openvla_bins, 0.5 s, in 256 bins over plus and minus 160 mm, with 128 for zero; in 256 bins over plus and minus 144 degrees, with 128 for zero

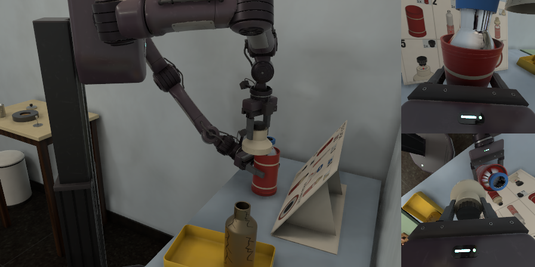R 186 0 1103, -1 92 38, 82 -21 53, 57. L 249 132 1229, 71 40 -58, -69 27 -67, 90. Base. Camera 682, 1 -92 -38

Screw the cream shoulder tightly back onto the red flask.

166 97 175 128 120 124 110 128 128 129 128 128 128 184 128 128 128
